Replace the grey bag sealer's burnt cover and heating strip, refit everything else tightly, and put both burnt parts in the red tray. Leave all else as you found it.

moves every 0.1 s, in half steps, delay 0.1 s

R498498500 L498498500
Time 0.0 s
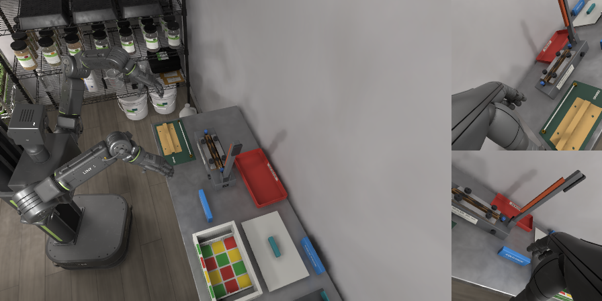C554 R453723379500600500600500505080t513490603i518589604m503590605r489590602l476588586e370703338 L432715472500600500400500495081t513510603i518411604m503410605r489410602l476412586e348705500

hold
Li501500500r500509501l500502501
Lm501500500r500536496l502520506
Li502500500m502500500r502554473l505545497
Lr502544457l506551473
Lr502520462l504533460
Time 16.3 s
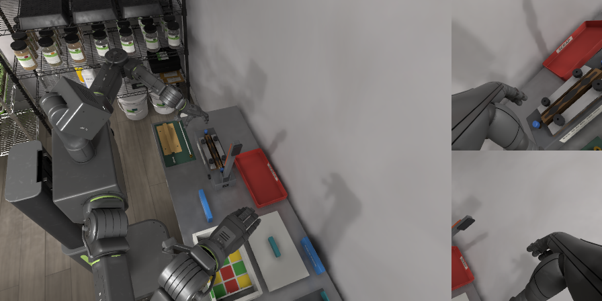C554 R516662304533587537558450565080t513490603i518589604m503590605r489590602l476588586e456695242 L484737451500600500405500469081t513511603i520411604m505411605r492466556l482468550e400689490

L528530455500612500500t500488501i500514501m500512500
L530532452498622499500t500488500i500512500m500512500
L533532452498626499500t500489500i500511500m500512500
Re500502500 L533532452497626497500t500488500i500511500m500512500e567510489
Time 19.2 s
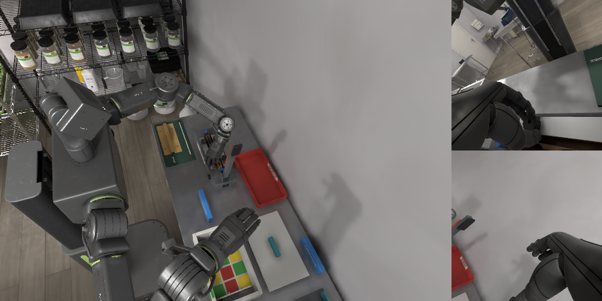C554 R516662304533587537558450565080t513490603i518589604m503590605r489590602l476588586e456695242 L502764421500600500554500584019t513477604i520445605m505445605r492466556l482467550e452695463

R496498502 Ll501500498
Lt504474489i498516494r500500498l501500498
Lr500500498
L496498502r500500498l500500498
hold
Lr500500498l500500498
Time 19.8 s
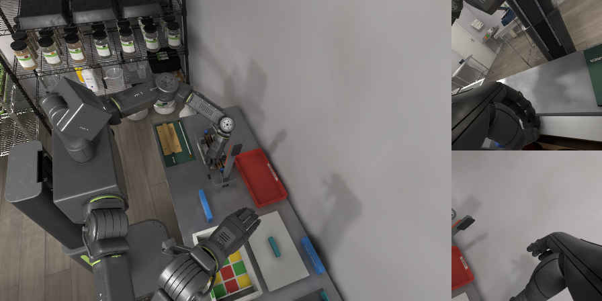C554 R517662304533587537558450565080t513490603i518589604m503590605r489590602l476588586e456695242 L502764421500600500554500584016t512474604i521446605m504446605r492466551l483467546e452696463

hold
Lt505474489r500500498l500499498
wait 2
L495498503500452500500t506468485i496519493m500516493r500499499l500499499e475488529
L493498505501404498500t506467483i496519492m500516492
L493498505501364498500t506466483i497520492m500517492e421464575
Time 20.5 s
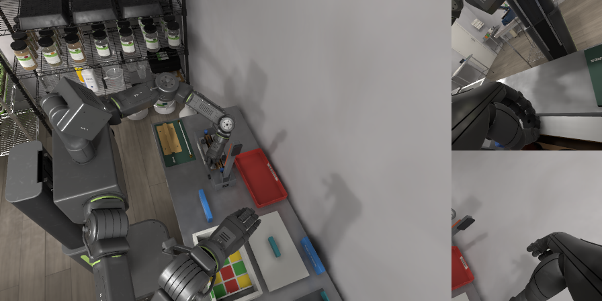C554 R517662303533587537558450565080t513490603i518589604m503590605r489590602l476588586e456695242 L502764421500600500551500586015t512474604i520446605m505447605r492466548l482466543e452695464

L493498505500352500500r499499499l500499500e419454568
L495498503498352499500t507467483e433440548
L494500500498360499500t508470486i494517494m497517493
L494498500497394497500t510473488i494515494m496516493r500499499
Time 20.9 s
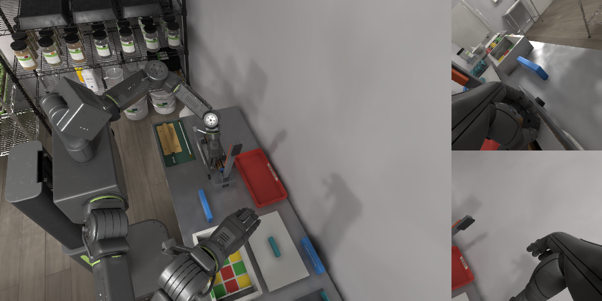C554 R516662303533587537558450565080t513490603i518589604m503590605r489590602l476588586e456695242 L502764421500600502473498596014t509473603i524448605m508445605r491465547l482465543e439688475

L494496500494440498500t510476490i495514495m497515494
L496498502496476499500t508477491i497515495m499513495
Li497515495m500512495
Lt505478491m500511495
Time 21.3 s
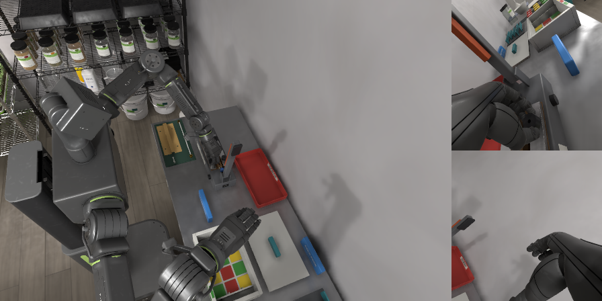C554 R517662304533587537558450565080t513490603i518589604m503590605r489590602l476588586e456695242 L502764421500600500433500574016t513475604i520446606m505447605r491464547l482465543e438676473

Li498515495
L494498500500496500500t503478492
L494500500500486500500t503479492
L494500500502474501500e520454467
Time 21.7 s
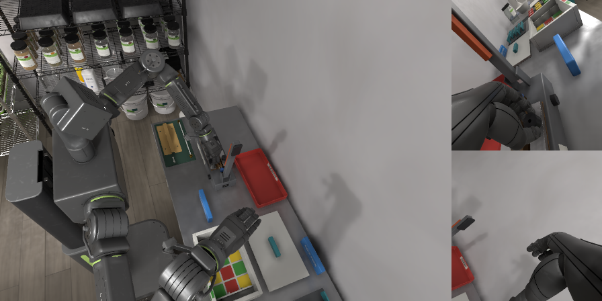C554 R517662304533587537558450565080t513490603i518589604m503590605r489590602l476588586e456695242 L502764421500600500432500573016t514474604i520445606m505447605r491464547l482465543e438675473

L493500499502466501500e515462473
L493500496500464500500e500502500
L494500498498464499500e476542535
L496498499498462499500
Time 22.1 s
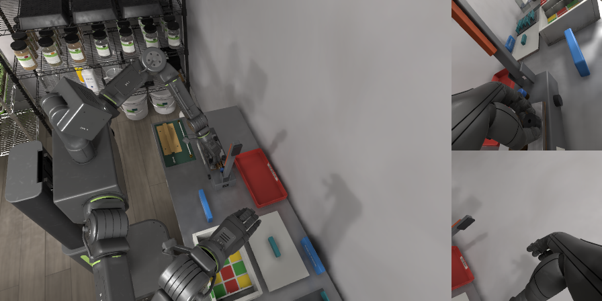C554 R517662303533587537558450564080t513490603i518589604m503590605r489590602l476588586e456695242 L502764421499600501421499561016t513475604i521446606m506447605r491464547l482465543e440669469

L494498500500462500500e469570542
L494500498500440500500
L496500499500408500500
L496498499501378498500
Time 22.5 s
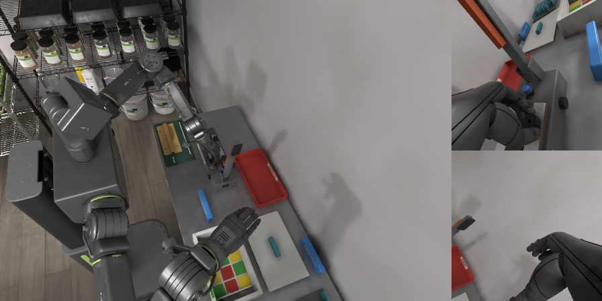C554 R517662304533587537558450565080t513490603i518589604m503590605r489590602l476588586e456695242 L502764421499600500409499541016t513475604i521446606m506446605r491464547l482465543e436680476

L497498500500360497500e553548469
L497498497500356497500e583506436
L497500497501356498500t504479492i497514495m499510496e603464404
L497498497501386498500t502490497i499507498m500505498e587448406
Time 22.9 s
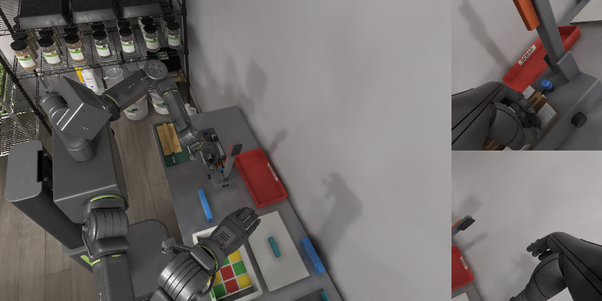C554 R516662304533587537558450565080t513490603i518589604m503590605r489590602l476588586e456695242 L502764421499600499405499469016t514475604i521446606m506447605r491464547l482465543e442689473

L498498499504430498500t499500500i501500500m501500500e559452427
Lt500501500i500499500m500499500
Lt501501500i500498500m500499500e514476478
L499498502500528500500t501501500i499498500m500498500e495468496
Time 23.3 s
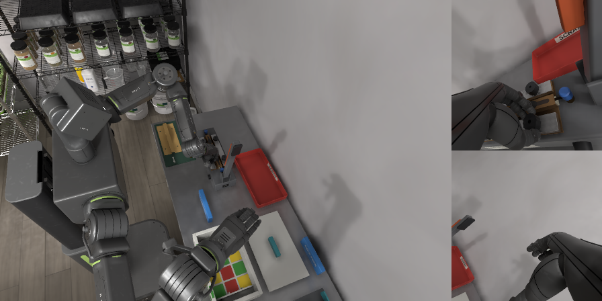C554 R517662303533587537558450565080t513490603i518589604m503590605r489590602l476588586e456695242 L502764421500600500432500427019t512477604i521445606m506445605r491464547l482465543e453682461

L499500502499574502500t501503500i500497500m500497500
L497500500499616502500t501506500i500494500m500494500r500502502l500500502e430512577
L493500502500638500500i500496500r500502505l500502504e405544603
L493498505498646499500t500503500i499496500r500501504l500501503e401548595
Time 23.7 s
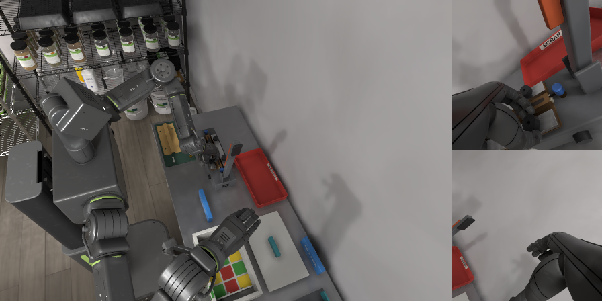C554 R517662303533587537558450564080t513490603i518589604m503590605r489590602l476588586e456695242 L502764421499600500412499452026t513480604i521442606m506442605r491465547l482465543e449678464

L495500506498648499500r500500503l501502504e425506560
L497498503497628497500i500500499r500500502l501501503
L502496501498594496500m499499500
L501496498497562497500i500501500m500499501r500500502
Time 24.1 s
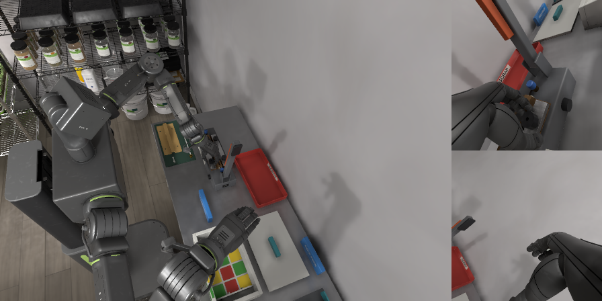C554 R516662304533587537558450565080t513490603i518589604m503590605r489590602l476588586e456695242 L501764421498600501405498532032t513483604i520438606m505440605r492466552l482467548e436681476

L500496500498546499500l500500501e534434453
L502498501498540499500r500500502e523468473
L502498504500538497500r500500502
L500498503500538497500m500500499
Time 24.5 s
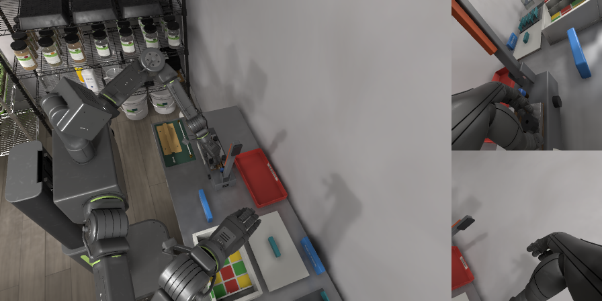C554 R517662303533587537558450565080t513490603i518589604m503590605r489590602l476588586e456695242 L502764421499600500421499562032t513483604i520439606m505438606r492466554l482467550e440671471

L496500505500552500500
L496498505500578500500
L496500502500604500500
L497498500499626502500
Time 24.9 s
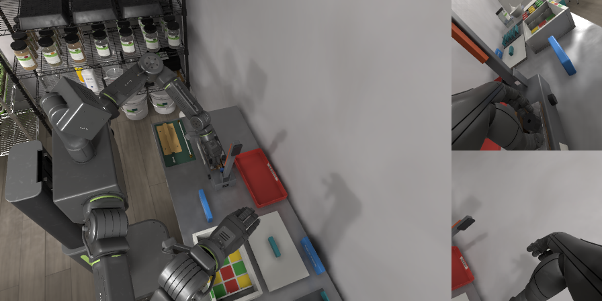C554 R516662304533587537558450565080t513490603i518589604m503590605r489590602l476588586e456695242 L502764421500600501442499581032t513483604i520439606m505439605r492466555l482467550e436685477

L497498500497638500500e564562452
L498498499497646500500
L498498499497640500500t499497500i500503500m500502500e591500414
L498498499500600500500t499492500i500506500m500508500
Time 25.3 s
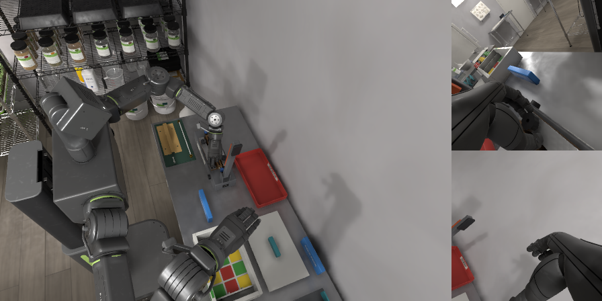C554 R517662304533587537558450565080t513490603i518589604m503590605r489590602l476588586e456695242 L502764422500600500514500599032t513483604i520439606m505439605r492466555l482467550e443698472

Lt500489500m500510500
L496498502503518500500t500496500i500506500m500504500
Lt500501500i500502500
L497500503t501492497i499504498m500504498r500500499
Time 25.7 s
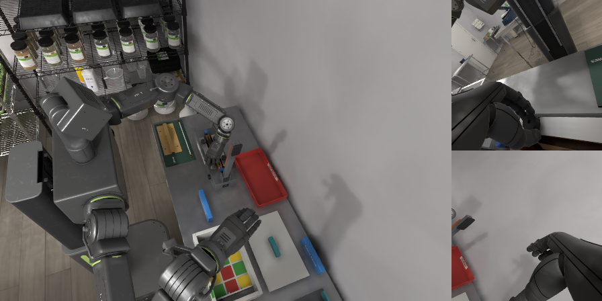C554 R517662303533587537558450564080t513490603i518589604m503590605r489590602l476588586e456695242 L502764421500600500554500584020t513477605i520445606m505445606r492466555l482467550e452696463

Lt502483494i499507497m500508496r500500497l501500498
Lt502479492i499511496m499511495
Lt501484495i499509498m499509497
L497498500500474500500t500489497i499507498m499508498r500500498l500500498
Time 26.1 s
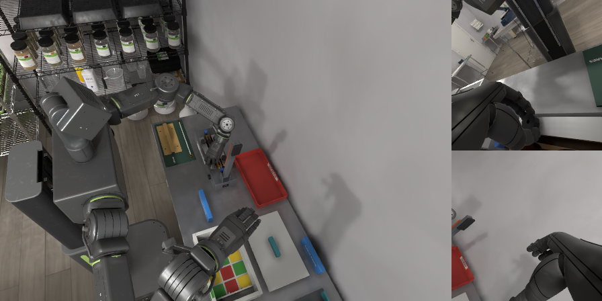C554 R516662304533587537558450565080t513490603i518589604m503590605r489590602l476588586e456695242 L502764421500600500555500584017t513474604i520446605m505445605r492466553l482467548e452696463

L497498500501430498500r500500498e461486543
L496498502501386498500t500488496r500500498l500500498
L497498503500362497500t500486496m500507497r500500498l501499498e422462570
L497498503498354499500t500484495i498508498m500509497r500500498
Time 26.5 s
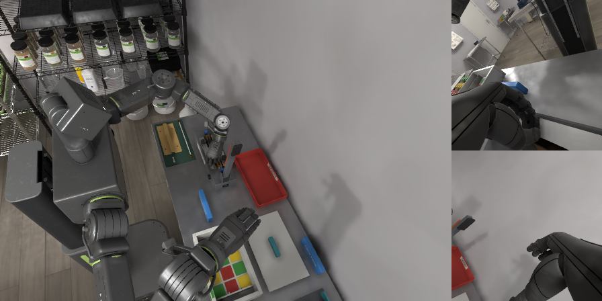C554 R516662304533587537558450565080t513490603i518589604m503590605r489590602l476588586e456695242 L502764421500600501527499596017t513475604i520446605m505445605r492466551l482467546e447695469

L499500502497352497500t501482494i498509497m500510496r500500498l500499498e454406526
L498498499497372497500i498511496m500511495r500499498
L497498500495408496500
L499498502497442497500t501482493i499510497l500499499
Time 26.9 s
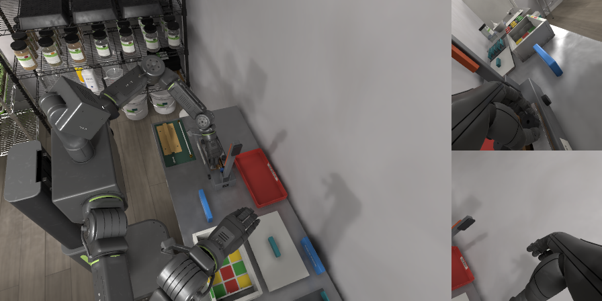C554 R516662304533587537558450565080t513490603i518589604m503590605r489590602l476588586e456695242 L502764421500600502447498585016t513475604i520447605m505445605r492466549l482466544e438681475

L499498504498462499500e518442463
L496498505499468502500t501481493i498508497r500499499e508472481
L496498502499470502500
L496498502500470500500
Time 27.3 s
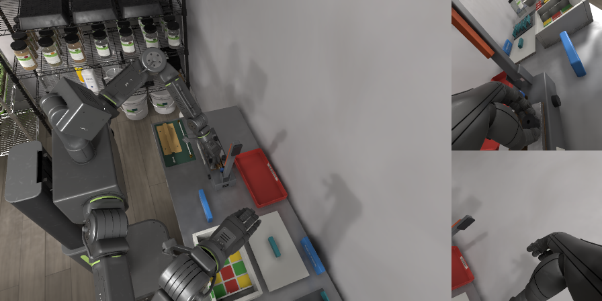C554 R517662303533587537558450565080t513490603i518589604m503590605r489590602l476588586e456695242 L502764421500600500424500565016t513475604i520447605m505445605r492465548l482465543e441669468

L499498502501468498500
L499498504501466498500t502488497i500506499m500508498r499499499
L499498502501456498500t502486495i499508498m500509496
L497500503500424500500t502483495m499511496
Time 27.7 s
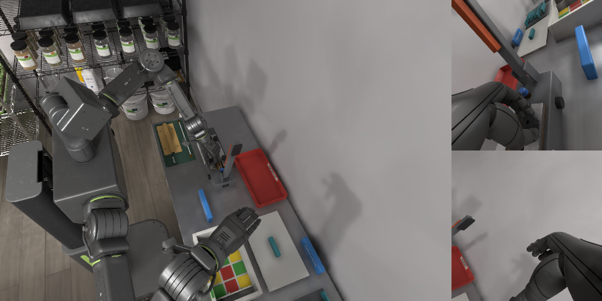C554 R516662304533587537558450565080t513490603i518589604m503590605r489590602l476588586e456695242 L502764421500600500414500551017t512475604i520446605m505445605r492464547l482465543e437676474

L499500502500388500500t502483494i498509497
L499498504500362500500
L499498504501352498500t503482494i499510497m500512495e570528452
L499498502501352498500e599476411
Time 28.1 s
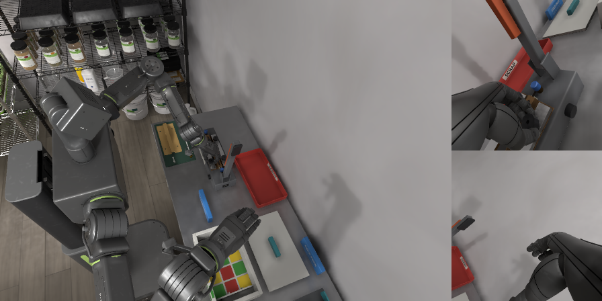C554 R516662304533587537558450565080t513490603i518589604m503590605r489590602l476588586e456695242 L502764421499600500400499500016t512474604i520446605m505445605r491464547l482465543e437689477

L497498500503368497500t501488496i499507498m500507497e603434391
L496498502503410497500t500497499i499501499m499502499e573436410
Lt500501500i499499500m499499500
Lt500501500i499498500m499499500e515476476
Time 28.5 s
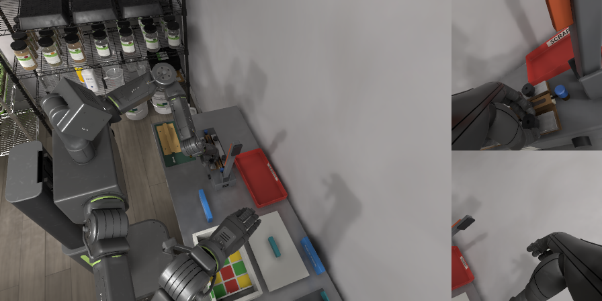C554 R517662304533587537558450565080t513490603i518589604m503590605r489590602l476588586e456695242 L502764421500600500428500431017t513475604i520446605m505445605r491464547l482465543e452683462

L496498505500512500500t500501500i500498500m500498500e501478493
L497498503499556502500t500502500i500498500m500498500
L496500502499600502500t500505500i500495500m500496500r500500501l500500501e442508566
L496500502499632502500t499505500r500502505l500500503e410536600
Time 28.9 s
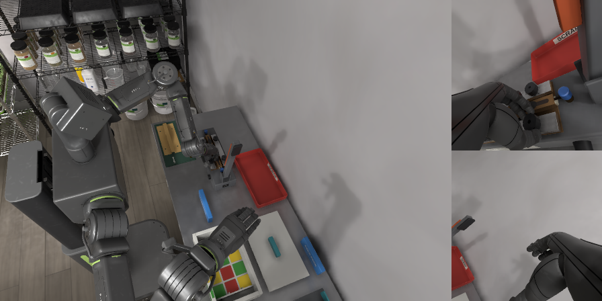C554 R516662304533587537558450565080t513490603i518589604m503590605r489590602l476588586e456695242 L502764421500600500426500433022t513478604i520444605m505442605r491464547l482465543e453678460

L495498503500644500500m501498500r500501504l501502503e402544597
L495498506500648497500r500502504l501502505e413532575
L495498503500640497500r500501504e448496537
L499498502497616497500r500500504l500501503
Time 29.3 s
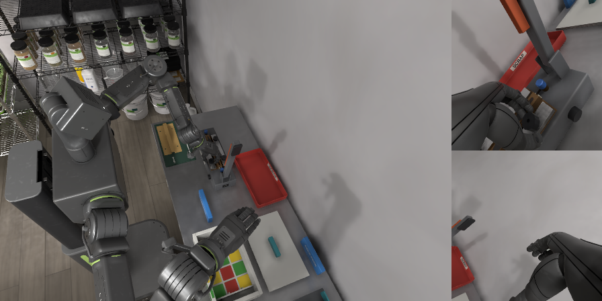C554 R516662304533587537558450565080t513490603i518589604m503590605r489590602l476588586e456695242 L501764421498600501400498504030t513482604i520439605m505440605r491466551l482466546e438683475

L501496498497588497500m500498501r500500502e514432475
L504494501497566497500r500500502l500500501e519452474
L504494501498558496500r500500501
L503498503500564497500e478582532
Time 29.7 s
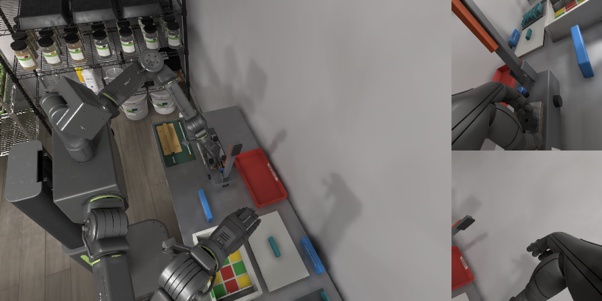C554 R517662304533587537558450565080t513490603i518589604m503590605r489590602l476588586e456695242 L501764421499600501419498559032t512483604i520439605m505438606r491466555l482467550e438676474

L497500503498588499500
L495500506499612502500m500501499
L496498505497632500500
L498498499497642500500e565562451
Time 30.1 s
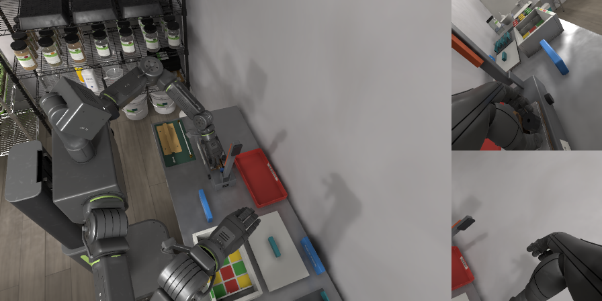C554 R516662304533587537558450565080t513490603i518589604m503590605r489590602l476588586e456695242 L502764422499600502454498589032t512483604i520439605m505438605r491466555l482467550e435691478

L498498496497646500500e584534429
L498498496497640500500t500498500i500502500m500502500e595496413
L497496497497600500500t500492500i500508500m500507500
L499496502500554500500t500496500i500504500m500503500
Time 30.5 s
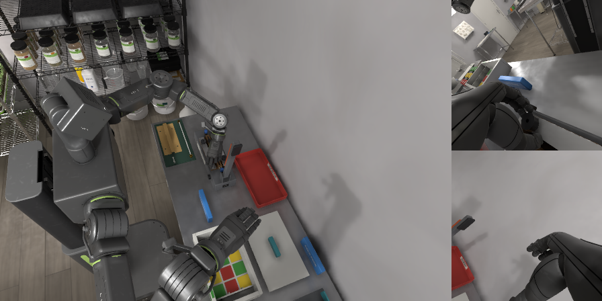C554 R517662304533587537558450565080t513490603i518589604m503590605r489590602l476588586e456695242 L502764421500600500533500594031t512483604i520439605m505440605r491466555l482467550e447698468

Lt501494499i500503499m500502499r500500499
Lt501487496i499505498m500505498r500500498l501500498
Lt502480493i499510497m499510496r500500497
Lt502482494m499510497
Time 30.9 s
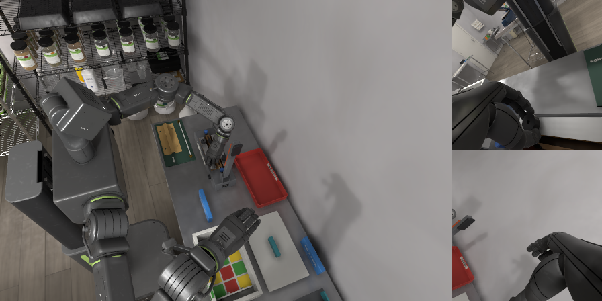C554 R516662304533587537558450565080t513490603i518589604m503590605r489590602l476588586e456695242 L502764421500600499555501584019t513475603i520444605m505443604r491466555l482467549e452697463

L497498500r500500498l501500498
Li499509498m500510497r500500498
L497498500501474498500t502482494m500511497r500500498l500500498e487494515
L496500502501430498500i498509497m500511496r500500498l500500498e461486543
L496500502501388498500
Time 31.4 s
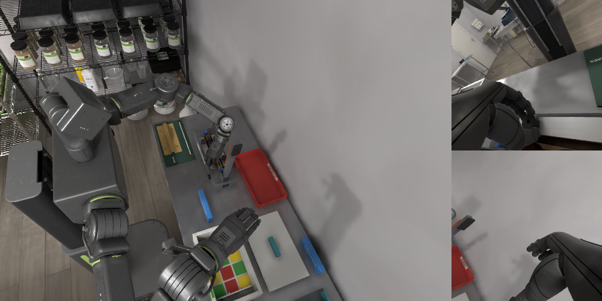C554 R517662304533587537558450565080t513490603i518589604m503590605r489590602l476588586e456695242 L502764421500600500552500585017t513474603i520446605m505445605r492466551l483467546e452696464

L496500502500362500500t501481493i498509497r500500498l500500498e421464569
L497500503498356499500
L497500500498356499500e451412530
L497498500497374497500r500499499l500499499
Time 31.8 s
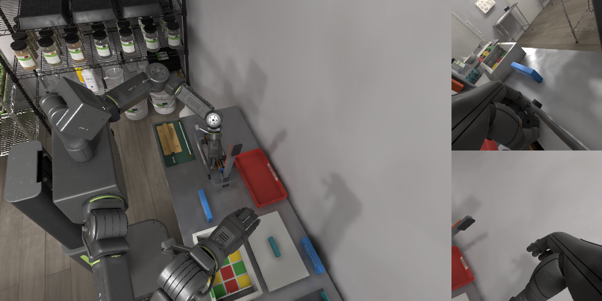C554 R516662304533587537558450565080t513490603i518589604m503590605r489590602l476588586e456695242 L502764421500600502485498599016t513474603i520446605m505445605r492467549l482467544e440691474

L497498500496408499500
L497498500496442499500
L497500503498460499500e522432458
L496498502500466500500t502483494i498508498m500509497r500499499l500499499e513458472
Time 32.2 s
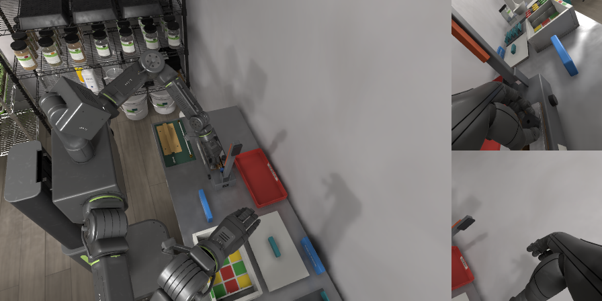C554 R516662304533587537558450565080t513490603i518589604m503590605r489590602l476588586e456695242 L502764421500600500432500573016t513474604i520446604m505445605r492466548l482466543e439674472

L494500500500470500500t502481493i498509497m500510496e501492496
L497500500499470502500i498510497
L499500502500468500500t502483494i499509497m500510496r499499499
L497500503500466500500t502481493m500511495
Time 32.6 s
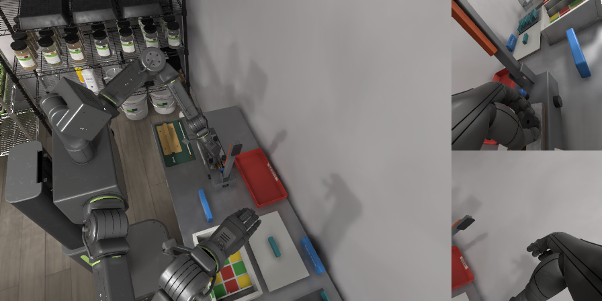C554 R517662303533587537558450565080t513490603i518589604m503590605r489590602l476588586e456695242 L502764421500600500420500559016t512474604i520446605m505444605r492465547l482465542e440670470

L497500500501458498500
L497500500500428500500m500511496e477588533
L499500502500392500500i498509497
L497498503501364498500e533572486
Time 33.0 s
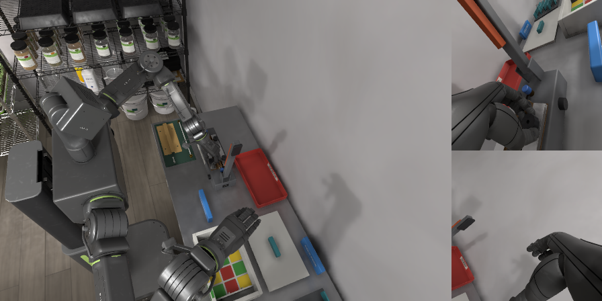C554 R516662304533587537558450565080t513490603i518589604m503590605r489590602l476588586e456695242 L502764421499600500407499538016t511474603i520446604m505445605r491464547l481465542e436681476

L499498502501354498500e569528453
L500500500501352498500e598478415
L499500502500364497500t502487496i498507498m500508497e601444397
L499498502503404497500t501496499i500502499m500502499e576440410
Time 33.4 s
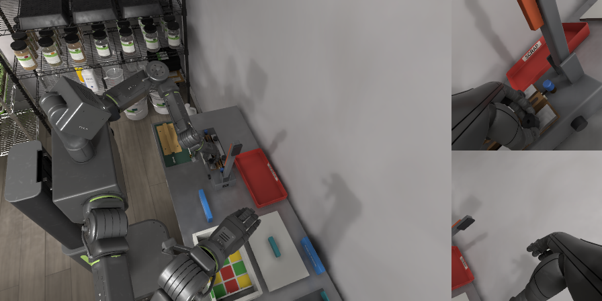C554 R516662303533587537558450564080t513490603i518589604m503590605r489590602l476588586e456695242 L502764421499600499408499460016t512474603i520446605m505445605r491464547l481465542e444689471

L497498503t501500500i500499500m500499500e543452440
Lt500501500i500498500m500498500e519468469
L496498505500508500500t500501500i500497500m500498500
L497498503499552502500t500502500i500497500m500498500
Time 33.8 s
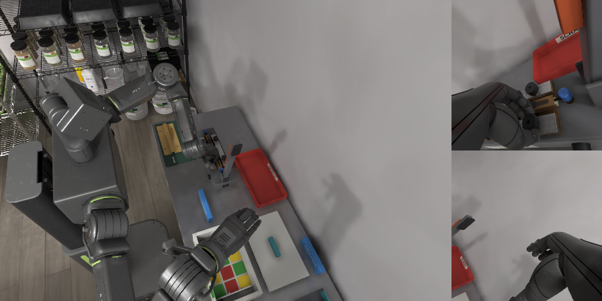C554 R517662303533587537558450565080t513490603i518589604m503590605r489590602l476588586e456695242 L502764421500600500432500426020t512476604i521445605m505443605r491464547l481465542e453680460

L496500502499596502500t500503500i500496500m500497500e443506567
L494500500499630502500i500498500e414532595
L495500503500644500500e404540594
L493500505500648500500t500502500r500501502l500501502e411532577
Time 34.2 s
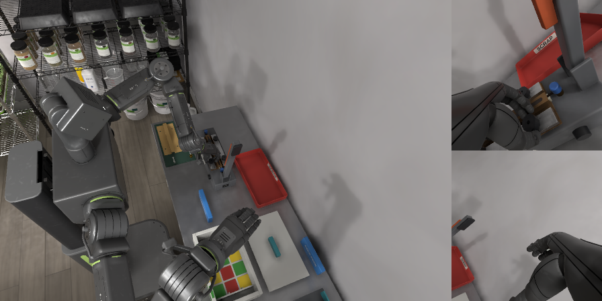C554 R517662304533587537558450565080t513490603i518589604m503590605r489590602l476588586e456695242 L502764421499600500408499461026t512479604i521440605m505440605r491464547l481465542e447680467

L495498503500642497500t500502500i500499500r500501503l501502504e441494542
L499496502497618497500
L501496498495590496500m500499501r500500502e512436476
L504494501497568497500r500500502l500500501e519450474
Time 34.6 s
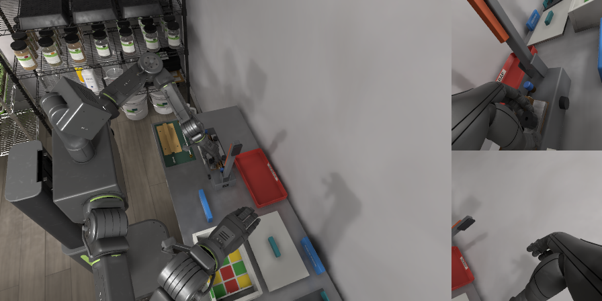C554 R516662304533587537558450565080t513490603i518589604m503590605r489590602l476588586e456695242 L501764421498600501408498540029t512481604i521440605m505440605r491465550l482467546e436681476

L504496501498558496500l500500501
L503498503500562497500i499500501r500501503l500500502e480574530
L497500503498584499500t501501501l500500502
L495500506499610502500r500501503
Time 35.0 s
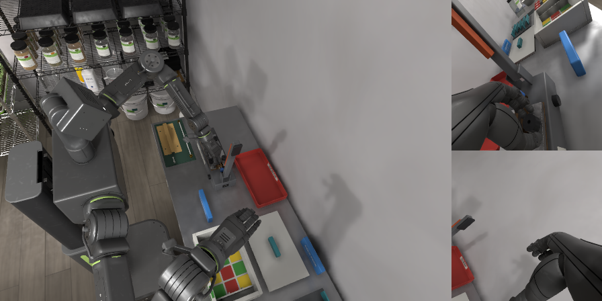C554 R517662303533587537558450564080t513490603i518589604m503590605r489590602l476588586e456695242 L502764421500600501430499571029t512481604i521439605m505439605r491466552l482467547e437679475

L496498505497632500500l501500501
L498498499497642500500m501500500r500500502l501500501e564568452
L498498496497646500500i500499500l501500501e582534431
L498498496497642500500t500497500i500503500m500503500l500500501e595498413
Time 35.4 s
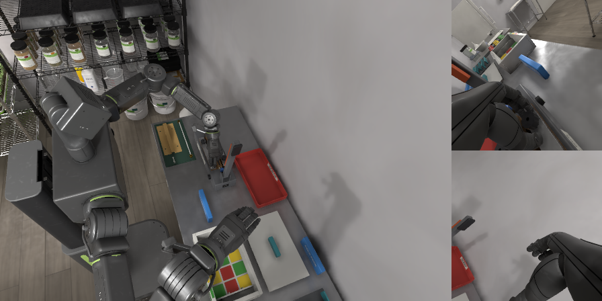C554 R516662304533587537558450565080t513490603i518589604m503590605r489590602l476588586e456695242 L502764422500600501490499600030t513482605i520439606m505439605r491467555l482467549e439697475

L497496497498606499500t500494500i500506500m500505500
Lt500494500m500505500
Lt500494500i500506500m500506500
Lt500500499i500505500m500506500
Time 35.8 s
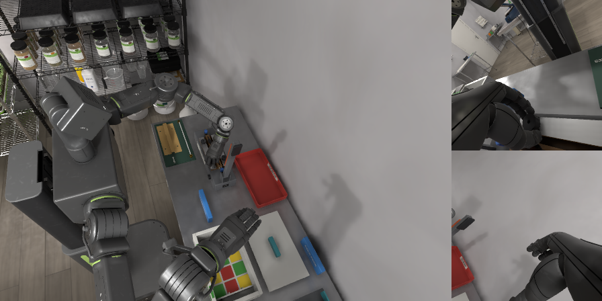C554 R517662303533587537558450564080t513490603i518589604m503590605r489590602l476588586e456695242 L502764421500600499553501585022t513478605i520444606m505443605r491466556l482467550e451697464

L497500503t500493498i500504499m500503499r500500499
L497500503502500501500t502484495i499508497m500506497r500500498l501500498
Lt503476492i498511496m499509495r500500497
Lt503478492i498511496
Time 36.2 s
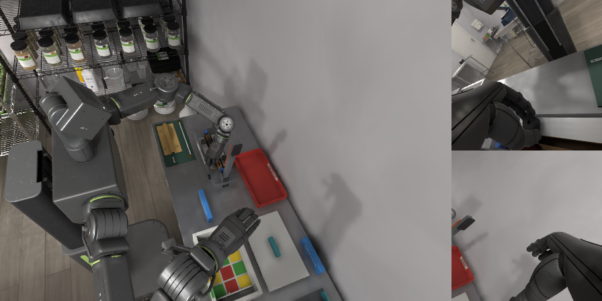C554 R516662303533587537558450565080t513490603i518589604m503590605r489590602l476588586e456695242 L502764421500600500554500584018t513476604i520446606m505446606r491466555l482467549e452697463

Lt503478492i498512496m500511495r500500498l501500498
L497498503501478498500i498513496r500500498e490492512
L497500503501434498500r500500498l500500498
L497500503501390498500e437476565
